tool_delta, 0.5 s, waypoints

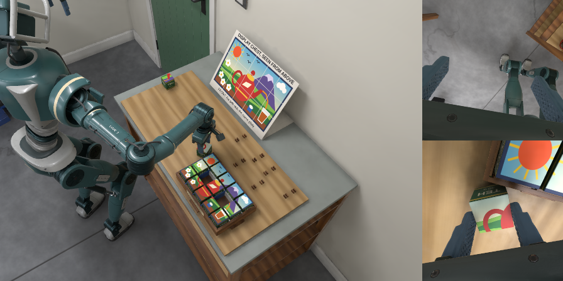R -29 1138 802, -1 100 0, -47 0 -88, 47. L -708 907 1423, 0 100 0, 81 0 -59, 110. Base. Camera 2011, 0 81 59, 100 0 0

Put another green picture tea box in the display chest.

R505508418501502491496 B500500500
